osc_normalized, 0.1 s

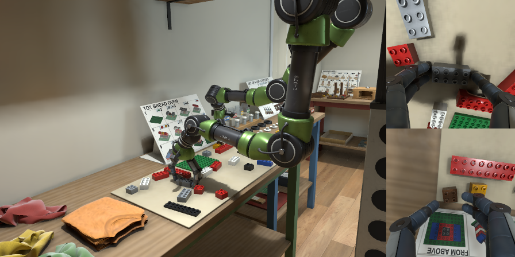R 684 -269 866, -1 2 -100, -23 97 2, 39, tips 0 -29 145, 12 27 147, -12 27 147. L 519 210 831, -1 0 -100, 99 13 -1, 74, tips 0 46 145, 12 -45 146, -12 -45 146. Base. Camera -192 996 1317, 62 -74 -26, -77 -63 -4

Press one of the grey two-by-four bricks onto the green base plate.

[0.000, 0.000, 0.000, 0.000, 0.000, 0.000, 0.38, 0.000, 0.000, 0.000, 0.000, 0.000, 0.000, 0.000, 0.000, 0.000, 0.000, -0.002, 0.002, 0.000, 0.000, 0.000, -0.18, 0.000, 0.000, 0.000, 0.000, 0.000, 0.000, 0.000, 0.000, 0.000, 0.000, 0.000, 0.000]
